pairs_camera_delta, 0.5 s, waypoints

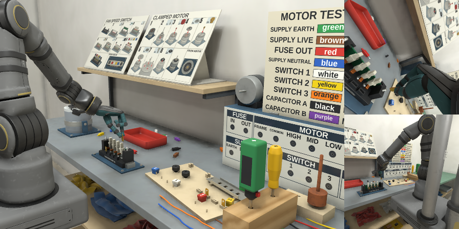R -171 64 1113, 38 92 5, 82 -36 45, 0, tips 13 34 104, 14 44 106, 5 37 56. Base. Camera 442, 0 -97 -23

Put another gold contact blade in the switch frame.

position x=-61 y=+37 z=+66 rotation rx=+2.1 ry=-0.3 rz=-1.9 thumb thumb_x=+1 thumb_y=+6 thumb_z=-2 index index_x=+1 index_y=-6 index_z=-2 middle middle_x=+0 middle_y=+0 middle_z=+0 | base forward=+0 left=+0 turn_left=+0.0
